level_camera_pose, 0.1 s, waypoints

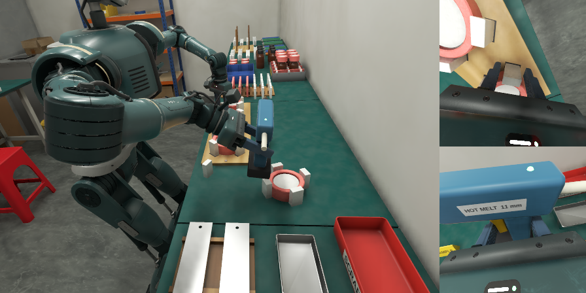R 89 335 534, 86 50 -10, -12 -1 -99, 57. L -25 466 1093, 1 100 -1, -63 2 77, 46. Base. Camera 513, -4 52 85, 100 8 0
R522584384586550490488499401057 L494616523501600499437502577046 B500500500

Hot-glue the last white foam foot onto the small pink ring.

R522582378586549490489500401055 L494611523502600499437502577046
